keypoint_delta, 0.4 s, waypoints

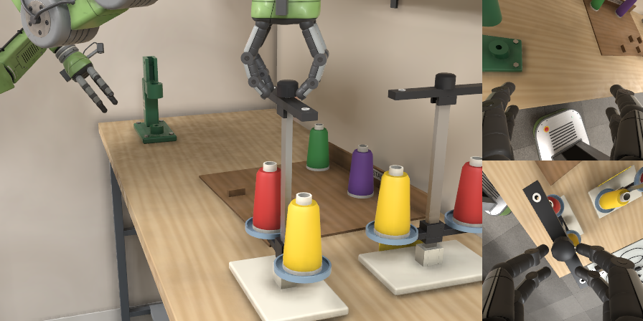R 61 178 884, 0 100 0, 98 0 -19, 37, tips 18 -26 147, 18 27 147, -18 25 146, -18 -26 147. L -365 370 1662, 62 76 -20, 13 -35 -93, 126, tips 18 74 147, 18 -74 147, -18 -74 147, -18 74 147. Base. Camera 516, 0 31 95, 100 1 0

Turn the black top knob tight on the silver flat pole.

R514500504516500454484500546i500501499m500500500r500501499 L500500500500500501500500501 B500500500
